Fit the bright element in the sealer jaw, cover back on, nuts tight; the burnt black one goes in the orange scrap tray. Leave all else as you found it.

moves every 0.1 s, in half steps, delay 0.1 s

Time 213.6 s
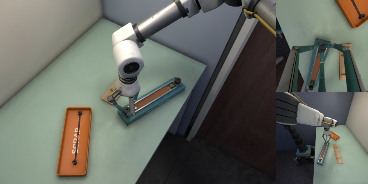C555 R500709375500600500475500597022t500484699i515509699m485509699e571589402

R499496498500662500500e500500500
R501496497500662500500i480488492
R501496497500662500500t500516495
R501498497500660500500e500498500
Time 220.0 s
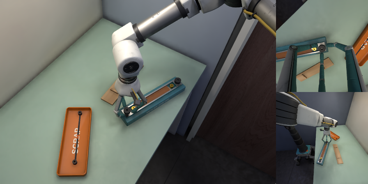C555 R500708375500600500401500511038t500475699i522512699m478512700e571590402

R501498497500502500500t500505500i496498500m505498500
R501498497500506500500
R501500497500508500500t500505500i496498500m504497500
R501498497500512500500t500505500i496498500m504497500
R501498497500522500500t500505500m504497500
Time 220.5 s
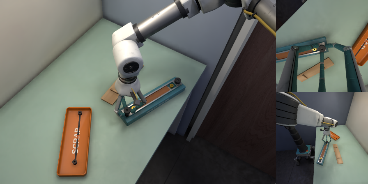C555 R500709375500600500401500513027t500480699i518510699m483510700e571590402

R501498496500560500500t500499500i500500501m500500499e500498500
R499498496500602500500t500506498i493496498m508495497
R499498496500634500500t500512496i484491494m516491494
R499498498500650500500t500518494i479488491m521488492e500498500
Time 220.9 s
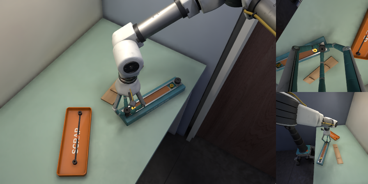C555 R500709375500600500408500538024t500482700i516509700m484509699e571590402

R499498498502656499500i480489492
R499496498502660499500
R499496498502662499500i480489492
R499496498501662502500e500500500
